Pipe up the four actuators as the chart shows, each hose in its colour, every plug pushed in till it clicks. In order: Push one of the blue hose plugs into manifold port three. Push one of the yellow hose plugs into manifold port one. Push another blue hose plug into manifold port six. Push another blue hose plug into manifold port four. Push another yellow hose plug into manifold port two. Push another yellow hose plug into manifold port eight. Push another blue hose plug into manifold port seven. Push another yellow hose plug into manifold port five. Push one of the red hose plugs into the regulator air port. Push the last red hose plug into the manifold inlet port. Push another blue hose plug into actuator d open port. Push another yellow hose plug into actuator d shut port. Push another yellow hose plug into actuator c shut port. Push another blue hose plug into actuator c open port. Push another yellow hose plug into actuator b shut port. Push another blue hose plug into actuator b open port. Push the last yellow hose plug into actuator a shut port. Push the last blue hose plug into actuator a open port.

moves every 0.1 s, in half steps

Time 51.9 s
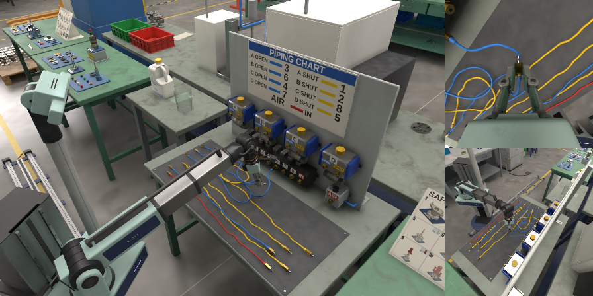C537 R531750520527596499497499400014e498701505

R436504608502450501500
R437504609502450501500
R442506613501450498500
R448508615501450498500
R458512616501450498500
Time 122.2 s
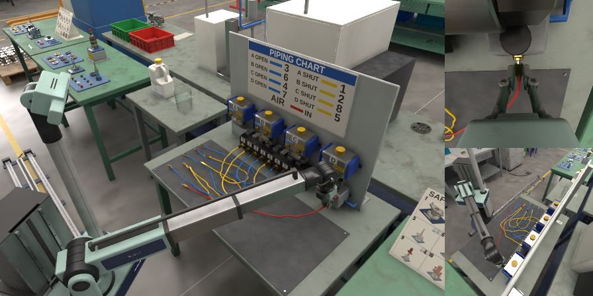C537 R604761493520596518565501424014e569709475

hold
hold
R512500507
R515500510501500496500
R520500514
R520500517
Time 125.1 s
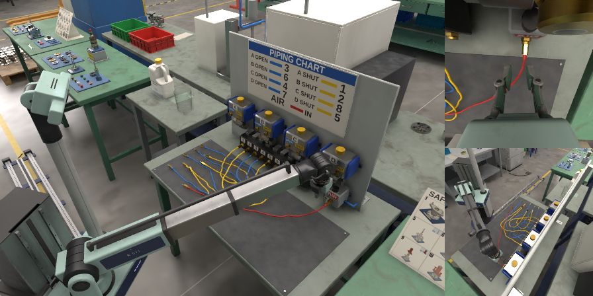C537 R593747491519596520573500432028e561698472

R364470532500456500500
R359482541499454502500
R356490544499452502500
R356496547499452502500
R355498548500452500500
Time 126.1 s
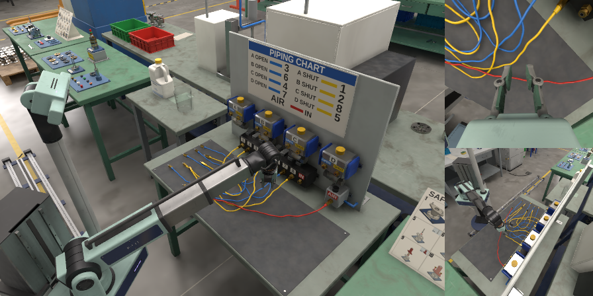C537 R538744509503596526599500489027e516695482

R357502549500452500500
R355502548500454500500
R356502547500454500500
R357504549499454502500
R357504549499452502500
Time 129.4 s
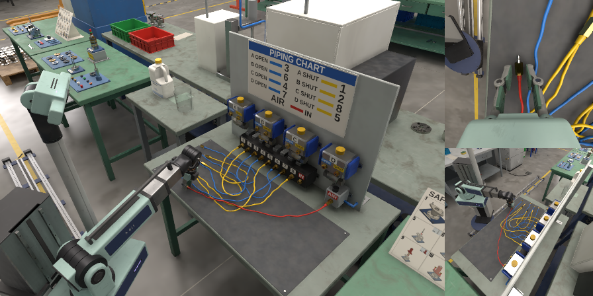C537 R446773540479597515559500581028e443721511

hold
R500502500500500500472
hold
hold
hold
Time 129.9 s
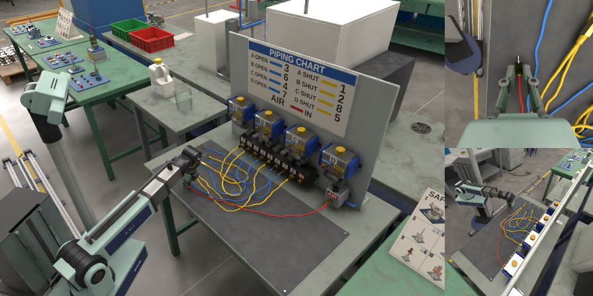C537 R446773540479597515559500581014e443721511

hold
hold
R503482500
R508458496500504500500
R526430491500516500500
R547416485500530500500
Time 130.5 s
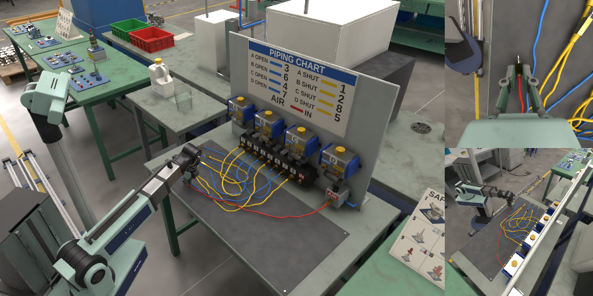C537 R447768540480597516561500579014e444717511

R575416476502542501500
R594426469502550501500
R610440462500552500500
R618452458500552500500
R624464458500552500500
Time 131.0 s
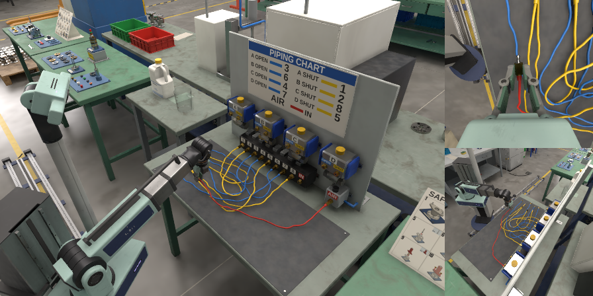C537 R464754534485596522582500557014e456705504

R625474456500554500500
R628482456498554499500
R629488455498554499500
R629492455498552499500
R631496456500552500500
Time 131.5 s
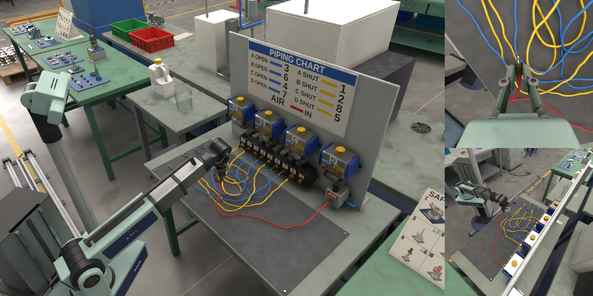C537 R489750525493596525597501524014e474702496

R631498456500552500500
R631500456500554500500
R631502456500554497500
R633502457500554497500
R633504460500552497500
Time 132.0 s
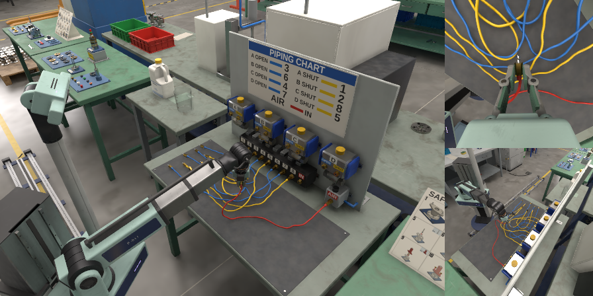C537 R515750516503596526599500488014e492701489

R633504463500552500500
R633506466500552500500
R634508471500554500500
R634510477500554497500
R634514487498554499500
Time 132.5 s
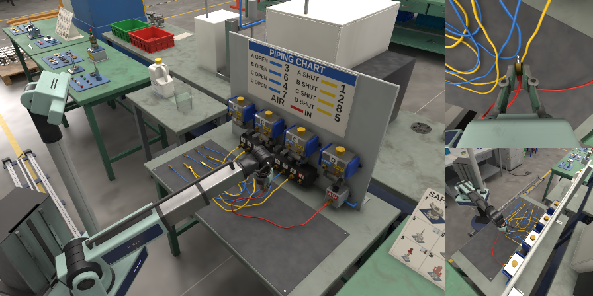C537 R538751510511596524590501457014e512702485

R628522506501552498500
R622532529500552500500
R609538547501546498500
R595542558498538499500
R576538556498526499500
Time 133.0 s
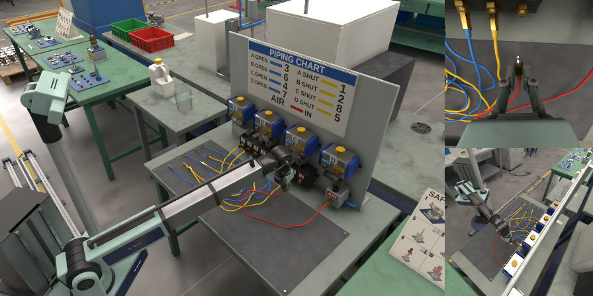C537 R564757515519596519569501427014e531706493

R557530548
R535518530
hold
R506504505
hold
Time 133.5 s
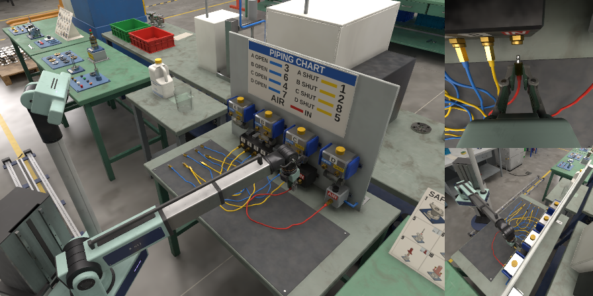C537 R571761521520596517564500423014e538710500

hold
hold
hold
hold
R506498505501498498500
R511498512
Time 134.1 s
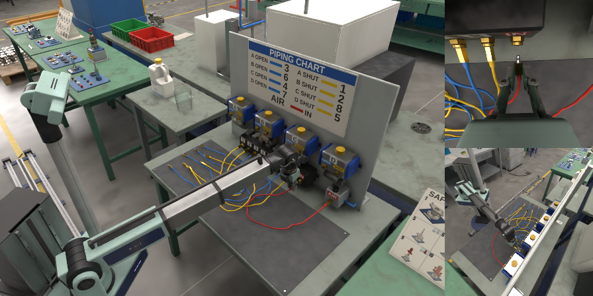C537 R572761521521596517564500424014e538710500

R517498517
R519500518
R520500517
R518500515
R517500514
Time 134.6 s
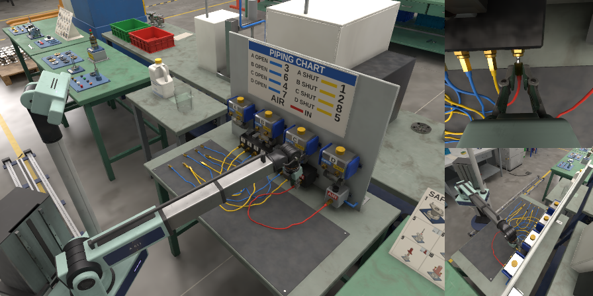C537 R575761524521596517565500424014e541710503

R516500516503500500500
hold
R511500509
hold
hold
R511500509
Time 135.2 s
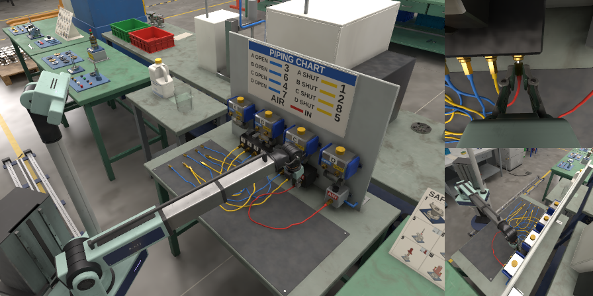C537 R576761525520596518565501424014e543710504

R514500514503500497500
R517500517
R519500518
R520500517
hold
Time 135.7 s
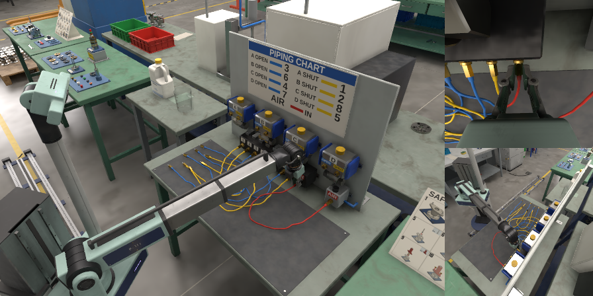C537 R577761526520596517564500424014e544710505

hold
R508500506
R502500501503500497500
R498500499
R497500497501500498500
hold
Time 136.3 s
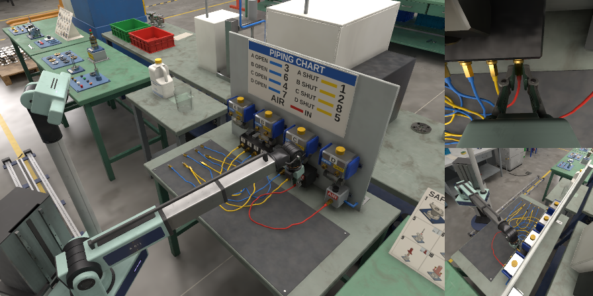C537 R577761526521596518564500424014e543710504

hold
R496500499
hold
hold
R497500497499498502513
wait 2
R498500499500500500500
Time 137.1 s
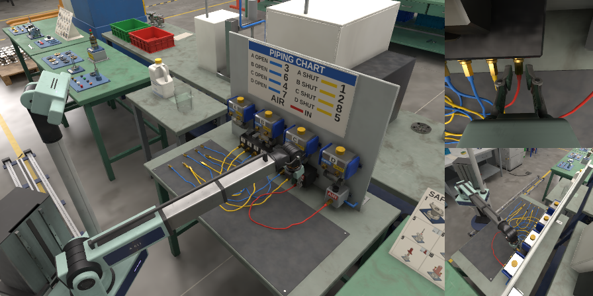C537 R577761526520596518565500424026e543710504

hold
hold
R495490496
R491472492
R479446485500496500500
R464422478500490500500
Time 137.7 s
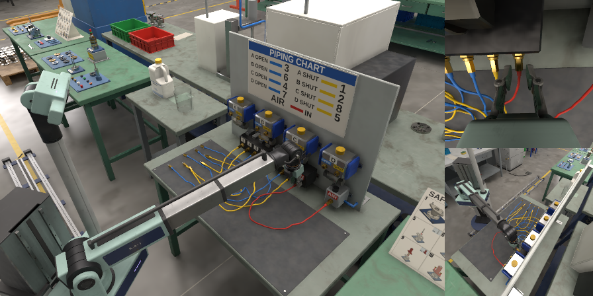C537 R576758525520596518565500424028e542707503

R438420484500480500500
R406430500500472500500
R380454522500466500500
R365470536500462500500
R359484546499462502500
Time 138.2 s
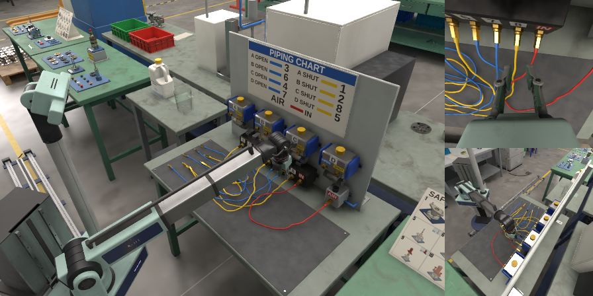C537 R558745526517596521577500437028e527696501

R360490549499460502500
R358494554500460500500
R357496552500460500500
R358498554500460500500
R358500554499460502500
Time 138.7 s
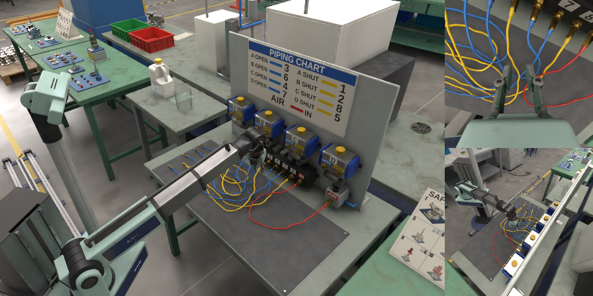C537 R530744536511596525591500460027e504695508

R358502554499460502500
R358502554499460502500
R358502554502460501500
R358502554502460501500
R358502554502460501500
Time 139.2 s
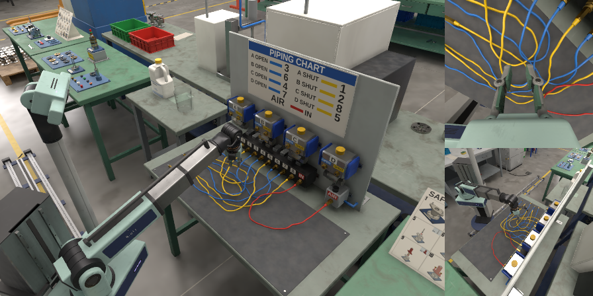C537 R503744546504596526599500485028e483696515

R360502555500460500500
R360502555500460500500
R358502554500460500500
R358504554499460502500
R358504554499460502500
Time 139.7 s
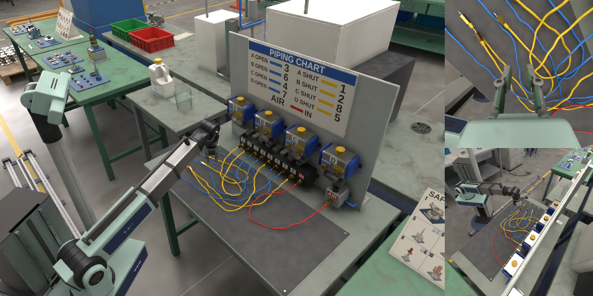C537 R475745557497596526599499512028e462696524

R358506554499460502500
R358506554502462501500
R358510554502460501500
R360514552500460500500
R361522553500460500500
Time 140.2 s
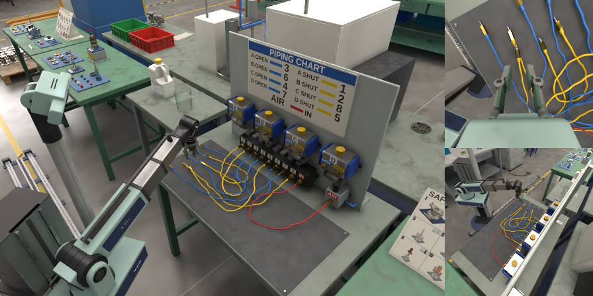C537 R451746567491597525593500536028e441698533

R363532552500460500500
R374544548499462502500
R390558541499464502500
R417564530500472503500
R448564519502480501500
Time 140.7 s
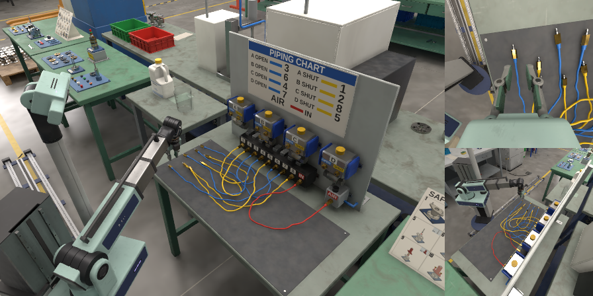C537 R425755577485597520580500560028e424705543

R471550510502488501500
hold
R496514502
hold
hold
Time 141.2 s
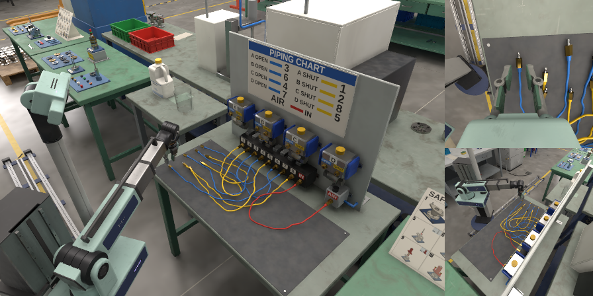C537 R421761578483597520577500564028e421711544

hold
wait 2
R499518502
R500534503
R499550504
R500556503
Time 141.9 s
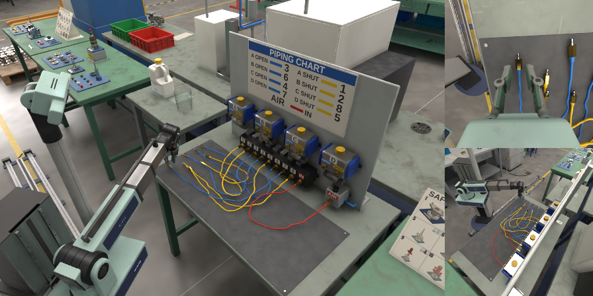C537 R421765578483597520577500564028e422715544

R499552502
R499542502
R500526500
hold
hold
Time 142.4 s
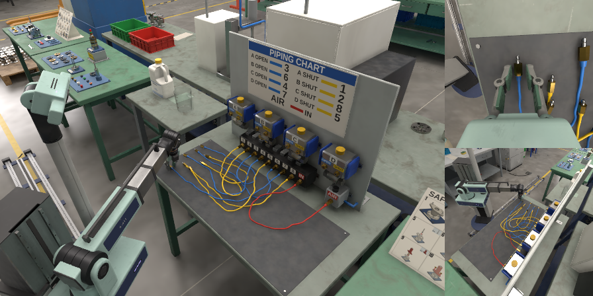C537 R421773579483596520577500564028e421721544

R500502500500500500490
R500502500500500500490
R500502500498500499490
R500502500500500500481
hold
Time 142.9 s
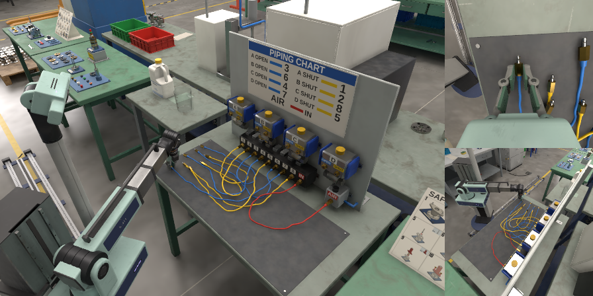C537 R421773579483597520577500564015e421721544

R500502500500500500500
hold
hold
R500482500
R504460498500502500500
R511428493500508500500
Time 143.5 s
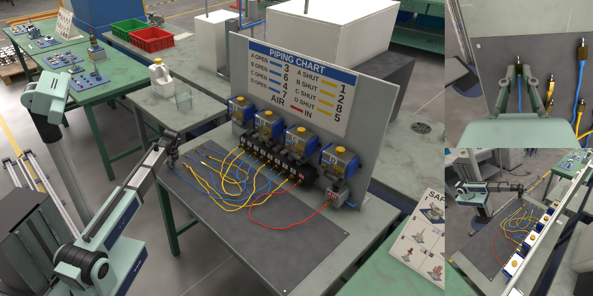C537 R421771579483597520577500564014e421719544

R522404487500516500500
R535388477500524500500
R551382467500528500500
R567386457500530500500
R581394448500532500500
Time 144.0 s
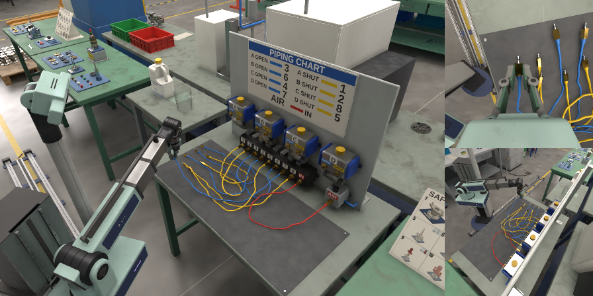C537 R428750574487597522585500552014e426702539

R591406441500532500500
R599416435500532500500
R606426432500532500500
R610434428500532500500
R613442428500530500500
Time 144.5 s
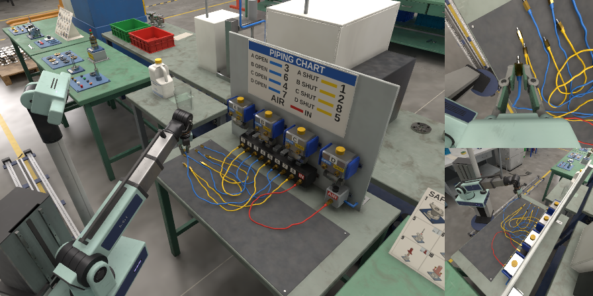C537 R447734562491596525595500532014e440688527

R615450425500530500500
R618456424500530500500
R620460423498532499500
R620464423498532499500
R620468423498532499500
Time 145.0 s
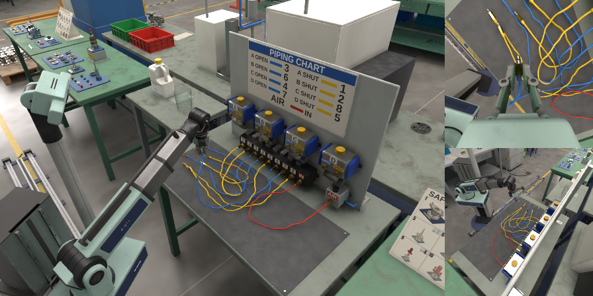C537 R470725547497596526599500512014e457680514

R621472421500532500500
R622476420500532500500
R622478420500532500500
R622480420498532499500
R624480421498530499500
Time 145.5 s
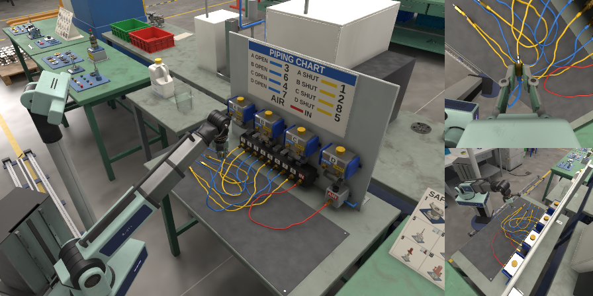C537 R494720531502596527600501490014e475675501

R624480421500530497500
R624482421501532498500
R624482421501532498500
R624484424500532500500
R624484424500532500500
